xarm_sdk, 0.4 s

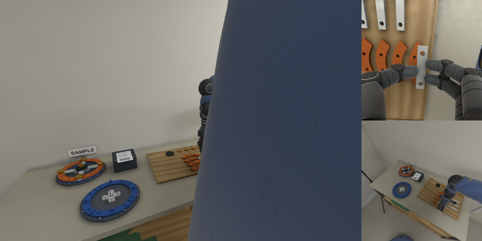R 656 -301 79, 0 -1 -100, -98 18 0, 10, tips 0 -18 159, 15 15 160, -15 15 160. Base. Camera 64 229 491, 82 -51 -26, -53 -85 -1
arm.set_servo_cartesian([656.5, -301.1, 78.6, 179.8, -0.3, -100.3])
arm.set_gripper_position(59)
arm.move_thumb(0.0, -17.7, 158.8)
arm.move_index(15.2, 15.3, 160.2)
arm.move_middle(-15.2, 15.3, 160.1)
base.move(0.0, 0.0, 0.0)

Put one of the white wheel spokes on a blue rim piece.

arm.set_servo_cartesian([667.1, -183.3, 78.3, 179.8, 0.1, -99.5])
arm.set_gripper_position(0)
arm.move_thumb(0.0, -11.3, 155.3)
arm.move_index(15.2, 9.9, 157.5)
arm.move_middle(-15.2, 9.9, 157.5)
